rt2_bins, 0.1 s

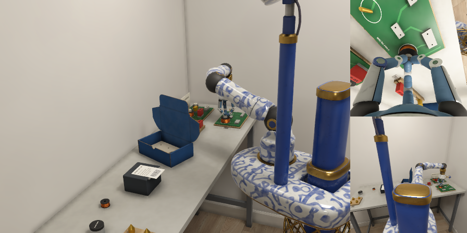R 562 -261 910, 0 -1 -100, -77 64 0, 3, tips 0 -11 144, 8 9 144, -6 1 140. Base. Camera -729 1224 1691, 70 -61 -37, -67 -74 -6

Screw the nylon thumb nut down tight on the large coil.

0 128 128 128 128 128 128 173 128 121 129 136 132 129 121 132 129 128 128 128
